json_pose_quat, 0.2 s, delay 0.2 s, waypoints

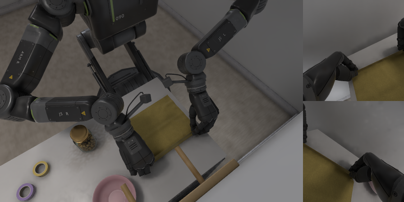R 572 -238 24, 17 4 -98, 99 0 17, 0, tips 14 41 124, 22 50 126, 2 47 125, -13 47 122, -28 49 109. L 571 -48 23, 17 -28 -95, -98 0 -17, 0, tips 15 -40 125, 22 -51 126, 6 -50 127, -12 -47 122, -28 -49 110. Camera 725 -305 660, -45 27 -85, 57 82 -3
{"right": {"position": [0.572, -0.238, 0.024], "rotation": [0.047, 0.703, 0.705, 0.074], "gripper": 0.000, "thumb": [0.014, 0.041, 0.124], "index": [0.022, 0.050, 0.126], "middle": [0.002, 0.047, 0.125], "ring": [-0.013, 0.047, 0.122], "little": [-0.028, 0.049, 0.109]}, "left": {"position": [0.571, -0.048, 0.023], "rotation": [0.037, 0.690, -0.705, 0.159], "gripper": 0.000, "thumb": [0.015, -0.040, 0.125], "index": [0.022, -0.051, 0.126], "middle": [0.006, -0.050, 0.127], "ring": [-0.012, -0.047, 0.122], "little": [-0.028, -0.049, 0.110]}}

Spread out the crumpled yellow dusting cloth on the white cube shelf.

{"right": {"position": [0.572, -0.238, 0.028], "rotation": [0.048, 0.703, 0.705, 0.074], "gripper": 0.037, "thumb": [0.015, 0.019, 0.124], "index": [0.021, 0.074, 0.125], "middle": [0.004, 0.071, 0.125], "ring": [-0.013, 0.073, 0.122], "little": [-0.029, 0.074, 0.110]}, "left": {"position": [0.572, -0.048, 0.027], "rotation": [0.039, 0.690, -0.705, 0.160], "gripper": 0.039, "thumb": [0.015, -0.019, 0.124], "index": [0.021, -0.075, 0.125], "middle": [0.004, -0.075, 0.126], "ring": [-0.013, -0.070, 0.122], "little": [-0.028, -0.075, 0.110]}}
